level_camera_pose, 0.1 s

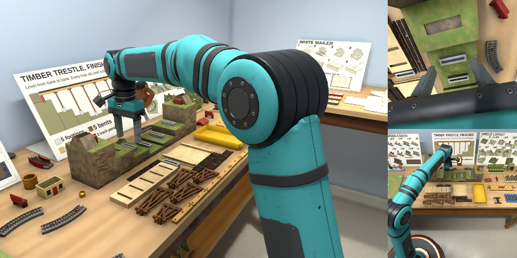R -207 366 837, 0 100 0, -84 0 54, 67. Base. Camera 445, 0 38 92, 100 1 0
R448592459500600500416500554067 B500500500

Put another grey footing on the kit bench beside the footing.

R448597459500600500416500554067
